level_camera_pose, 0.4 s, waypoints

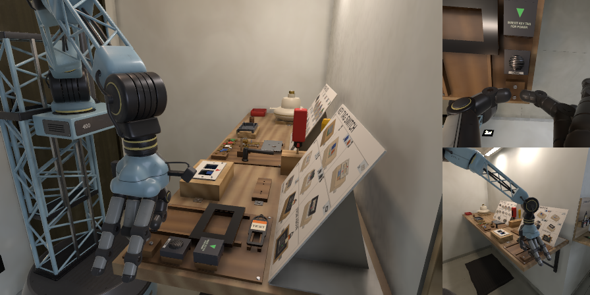R -148 340 494, 0 100 0, -25 0 -97, 15, tips 0 -21 158, 30 124 157, 0 17 160, -30 119 162. Base. Camera 384, 0 30 95, 100 1 0
R463585373500600500475500403015t500500500i500500500m500500500r500500500 B500500500

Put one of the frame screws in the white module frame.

R463591373500600500475500403013t500501500m500501500r500506494
